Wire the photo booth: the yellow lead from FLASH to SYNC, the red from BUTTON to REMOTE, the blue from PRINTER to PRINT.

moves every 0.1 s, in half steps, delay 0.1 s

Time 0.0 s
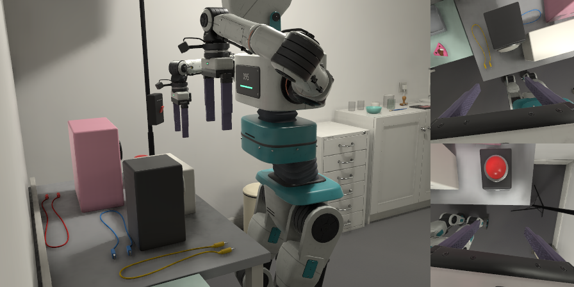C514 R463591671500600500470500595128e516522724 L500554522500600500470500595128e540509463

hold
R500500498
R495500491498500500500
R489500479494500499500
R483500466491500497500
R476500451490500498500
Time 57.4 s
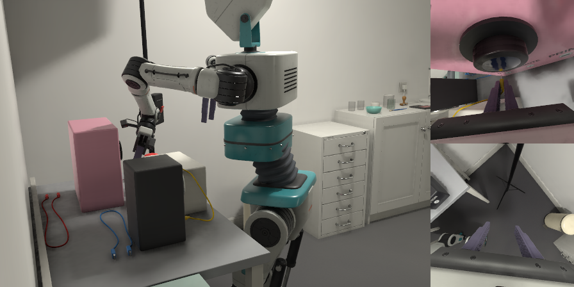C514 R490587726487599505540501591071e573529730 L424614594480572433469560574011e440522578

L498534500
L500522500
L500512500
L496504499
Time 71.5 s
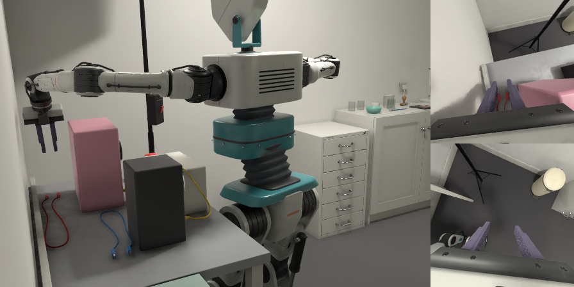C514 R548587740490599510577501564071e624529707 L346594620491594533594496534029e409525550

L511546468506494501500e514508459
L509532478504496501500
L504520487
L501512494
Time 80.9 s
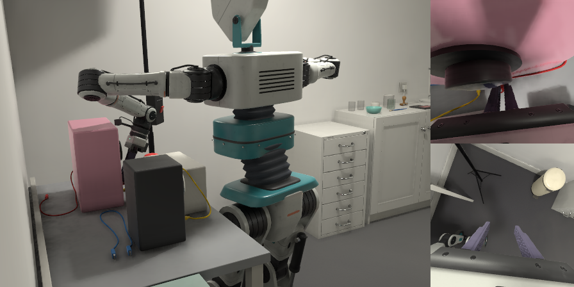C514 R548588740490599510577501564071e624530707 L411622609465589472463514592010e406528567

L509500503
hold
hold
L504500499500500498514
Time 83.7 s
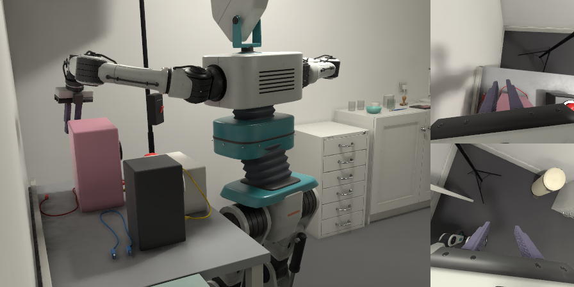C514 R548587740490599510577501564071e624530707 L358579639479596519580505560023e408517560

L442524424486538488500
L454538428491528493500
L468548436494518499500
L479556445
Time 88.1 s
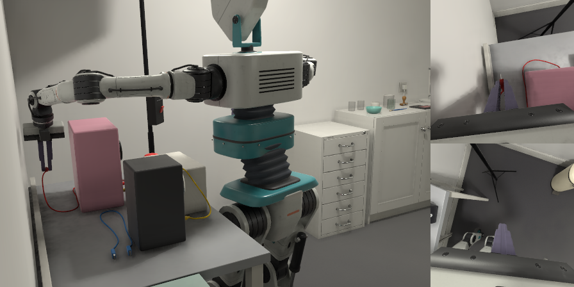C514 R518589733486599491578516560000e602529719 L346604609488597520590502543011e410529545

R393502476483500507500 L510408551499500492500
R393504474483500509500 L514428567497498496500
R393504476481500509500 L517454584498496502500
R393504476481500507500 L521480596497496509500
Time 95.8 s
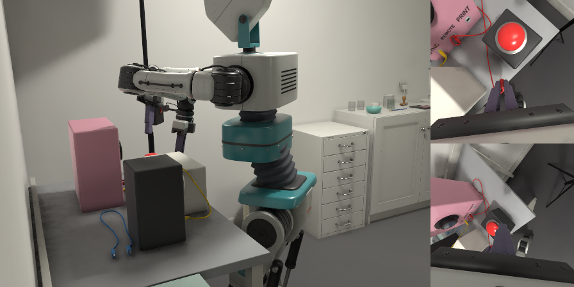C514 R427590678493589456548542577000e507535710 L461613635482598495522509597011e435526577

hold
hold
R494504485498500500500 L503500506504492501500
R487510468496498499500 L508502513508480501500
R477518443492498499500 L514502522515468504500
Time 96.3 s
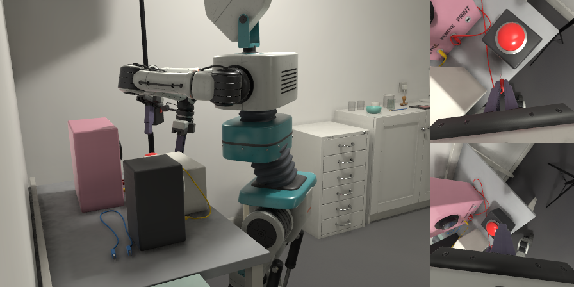C514 R427591676493589455548543577000e507535709 L461613636481598496520508598011e435526577

R470524426490498500500 L515502532521458505500
R470524424490498498500 L517502534524452508500
R471522432491498497500 L517500534522450511500
R478516449494498499500 L515500530520454511500e520502535
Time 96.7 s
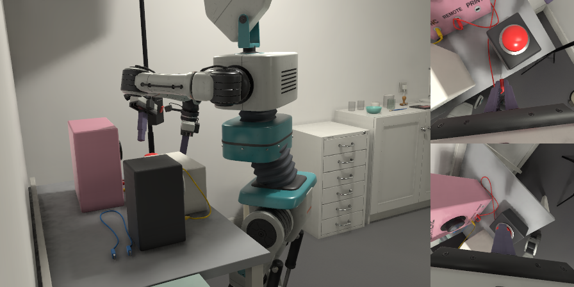C514 R421595662495586449547547575000e499539701 L464614642477597504489494599011e437529581

R487512466494498501500 L512502526518458509500
R493506481 L509500521511468508500
R496502490 L508500513507478507500
R497500496 L505500507505488503500
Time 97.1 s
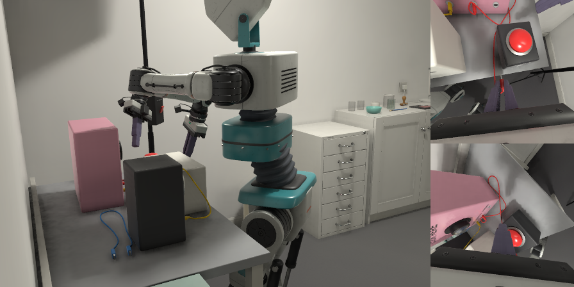C514 R418598653497584445546550573000e495541694 L467614647468595507460480590011e441530588

L501500504502494502500
hold
hold
hold
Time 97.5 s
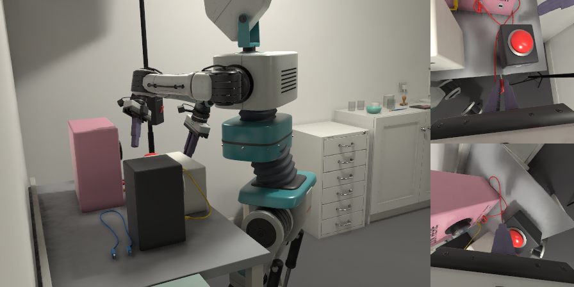C514 R417598653496584445546550573000e495541694 L468614649466594507455478587011e443530590

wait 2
R502516500 L494506511
R502530498 L486512525
R502538498 L479518534
R500536498 L476522538
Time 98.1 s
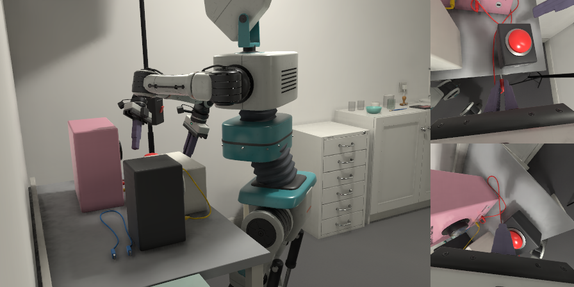C514 R418601653496584445546550573000e495542694 L466615651466594507455478587011e443531591

R500530498 L476522540
R500526498 L476520538
R500522500 L477518532e510510511
R500518500 L478514526e507506509
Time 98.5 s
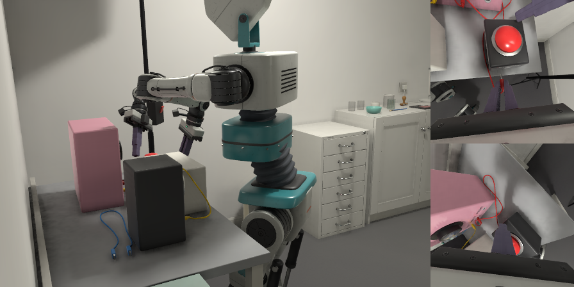C514 R418608652496584445546550573000e495546693 L461620660466594506455478587011e446535594

R502510500 L480510513e503502504
R502506500 L485504504
L483500497
L487502494
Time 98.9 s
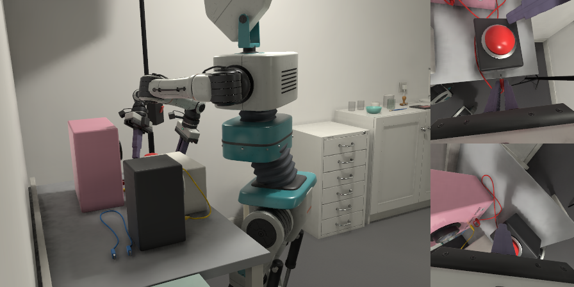C514 R418610652496584445546550573000e495547693 L457622663466594507455478587011e447536595

L489502494
L489500494
L489500496
L489500496
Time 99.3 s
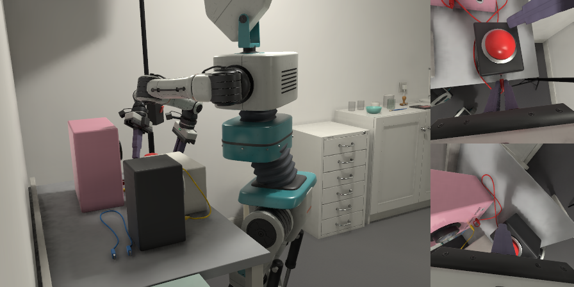C514 R418610652496584445546550573000e495547693 L454622662466594507456477587011e445536593

hold
L493500497
hold
hold
L487500492
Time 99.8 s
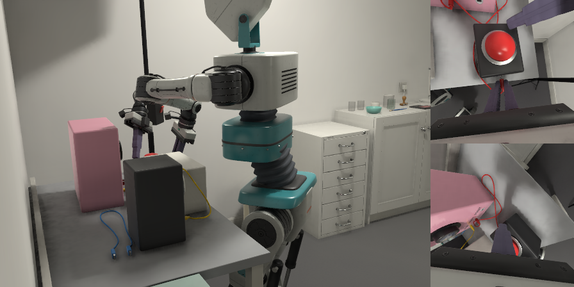C514 R418610652496583445546550573000e495547693 L454622662467594507456478587011e445536593

L480500489
L480500489
L478500489
hold
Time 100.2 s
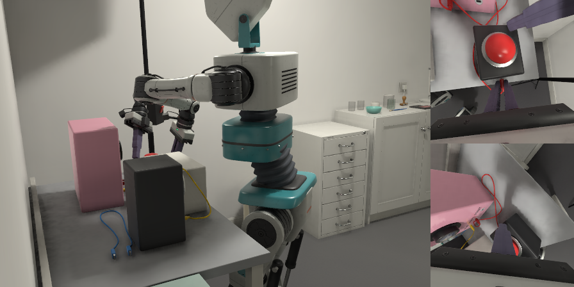C514 R418610652495583445546551573000e495547693 L452622661468594508456477587011e443536591

hold
hold
hold
L493500495
L498500498
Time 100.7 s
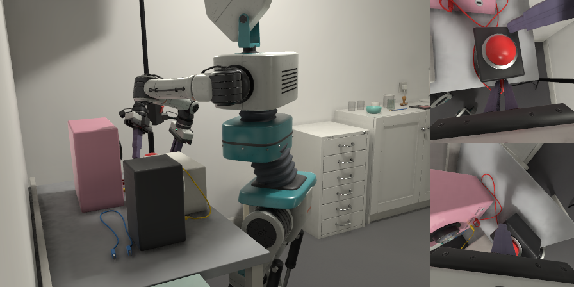C514 R418610652496583445546551573000e495547693 L452622661468594508456478587011e443536590

L502500502
L507500503
hold
hold
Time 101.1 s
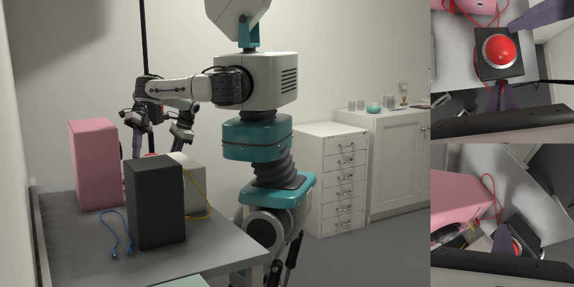C514 R418610652496584445546550573000e495547693 L452622661466594507455478587011e444536592

L504500501500500500515
L500500500500500500512
hold
R502504500 L500496500
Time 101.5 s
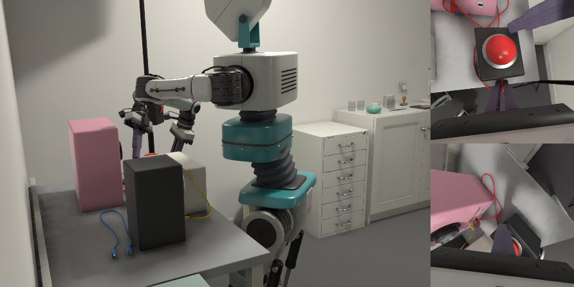C514 R418610652496584445546550573000e495547693 L452622661465594506455477586011e444536592

R502488502 L506482499
R503468506 L512466496
R502440512e501488508 L517444489500500498500e495464493
R507424519503500504514e513462530 L517428481499498494500e489454483
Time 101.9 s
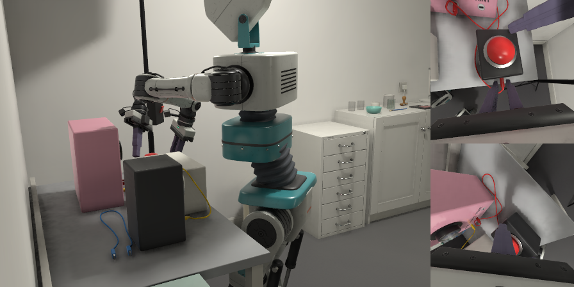C514 R418607653496584445546550573000e495545694 L453618661465594507455477587023e444534592

R522426535505500509509 L507420465498496488500e479456467
R536434551510500513518 L496420448496496485500
R548444561513500518500 L488422439495496481500
R555452566514500522513 L484424436495494479500
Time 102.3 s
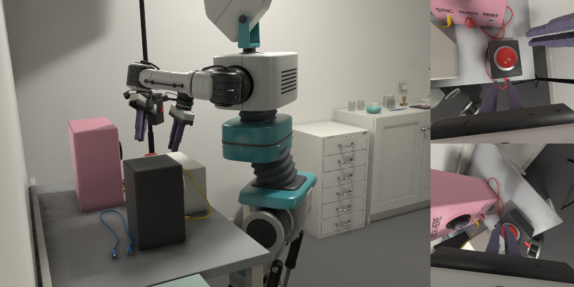C514 R422591661491586450543549576014e503538705 L454601653472596505452482586023e439524584

R555460566514498522500 L482424434497494478500
R548464559511498521509 L484426436497494478500
R537472543508498515500 L485430440495492481500e486472437
R525482531506498511500 L487436445495492483500
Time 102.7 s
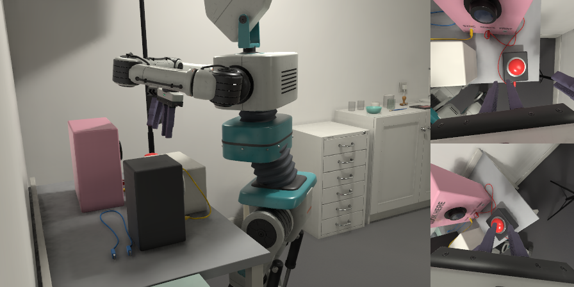C514 R434582675475588459534548581031e523534720 L451584639488599503447491584023e432519567

R515490518 L489450457498496486500
R507496509500500502500 L491468471498498490500
L496482485497498494500
L497492492497498496500
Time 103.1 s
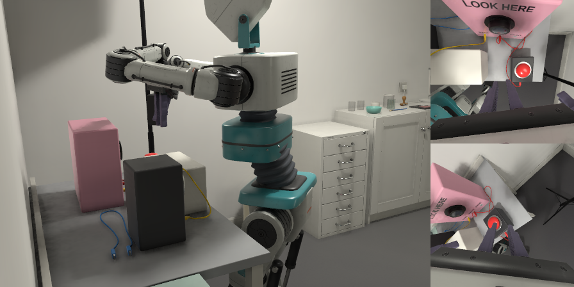C514 R438579679470587461531547583031e529534724 L448573629498600501443498582023e431515557

hold
hold
R500500500 L500500500
hold
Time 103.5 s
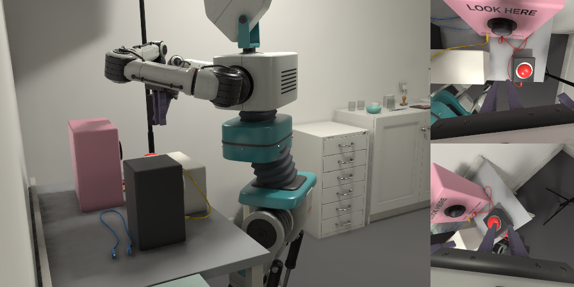C514 R438579679471587461531547582031e529534724 L448572628500600500442500582023e431515556

B500500501
B498500507
B494500519
B489500533
R499498496 B484499546
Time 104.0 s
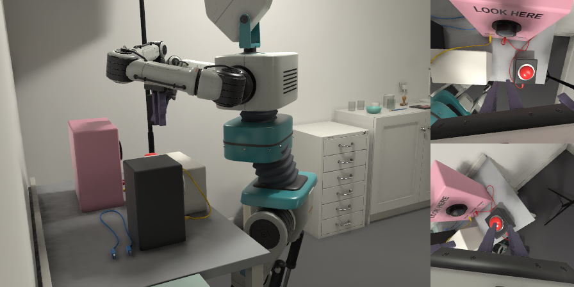C514 R436579675472587460528547584031e527534723 L448572624500600500439500579023e433515553

B481499556
L502500498 B479499563
R500500498 L500500498 B477499569
B476498572
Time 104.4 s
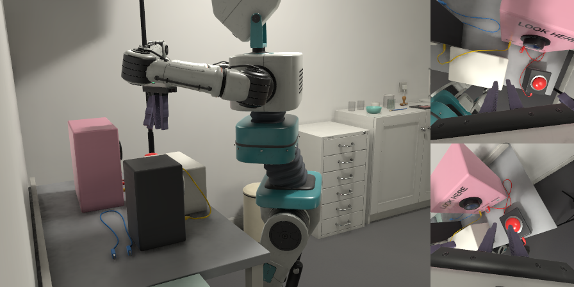C514 R431579650480587456513547587031e513534715 L452572603500600500426500567023e448515532

B476498573
B477498570
B479499564
B482499556
